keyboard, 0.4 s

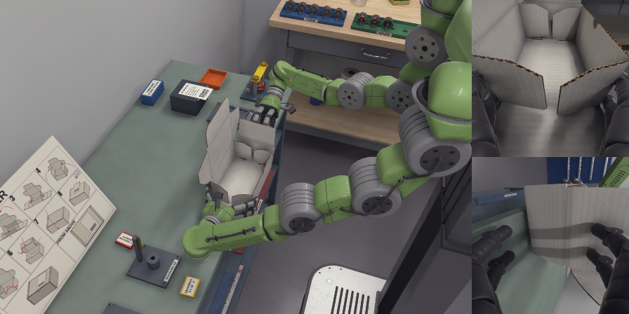R 103 983 1098, -33 44 -83, -16 -90 -41, 94, tips 18 -54 147, 18 56 147, -18 56 147, -18 -57 147. L 10 1040 872, 36 29 89, 93 0 -38, 126, tips 18 79 144, 18 -79 144, -18 -75 146, -18 78 145. Base. Camera 1921, 2 70 71, 100 -2 0

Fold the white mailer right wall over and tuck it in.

R> a4 r1 s11 k10 j4 x17 thumb 0 6 0 index 0 -7 0 middle 0 -7 0 ring 0 7 0
